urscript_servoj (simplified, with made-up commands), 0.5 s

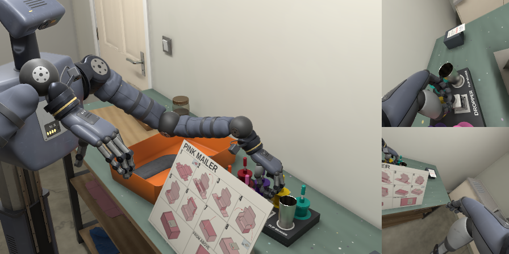R joints 89 54 -50 122 -99 100 -132, 459 -200 1321, 0 0 -100, 97 26 0, 96, tips 15 -12 123, 21 106 124, 4 106 125, -13 107 122, -28 104 102. L joints 40 30 -22 78 32 -70 14, 672 304 1004, 1 -4 -100, -100 1 -1, 17, tips 14 -31 124, 24 -63 126, 6 -63 125, -10 -43 56, -22 -42 51. Torso joints 832. Base. Camera 982 -782 1783, -42 79 -44, 89 46 -2
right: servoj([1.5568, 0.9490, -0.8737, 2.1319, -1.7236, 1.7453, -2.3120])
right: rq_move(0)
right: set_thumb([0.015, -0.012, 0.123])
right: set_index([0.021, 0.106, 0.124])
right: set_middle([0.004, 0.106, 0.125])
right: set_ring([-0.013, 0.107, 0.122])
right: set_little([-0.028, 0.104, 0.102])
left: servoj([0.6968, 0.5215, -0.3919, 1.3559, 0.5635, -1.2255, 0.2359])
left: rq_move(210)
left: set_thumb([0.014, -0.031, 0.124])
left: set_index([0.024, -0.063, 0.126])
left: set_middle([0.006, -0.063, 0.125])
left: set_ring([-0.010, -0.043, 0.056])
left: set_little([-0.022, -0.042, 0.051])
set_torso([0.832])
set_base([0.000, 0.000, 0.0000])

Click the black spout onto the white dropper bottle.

left: servoj([0.6730, 0.5126, -0.3931, 1.3297, 0.5585, -1.1783, 0.2275])
left: rq_move(251)
left: set_thumb([0.018, -0.058, 0.114])
left: set_index([0.022, -0.047, 0.121])
left: set_middle([0.005, -0.050, 0.120])
left: set_little([-0.021, -0.042, 0.051])
set_base([0.000, 0.000, -0.0006])
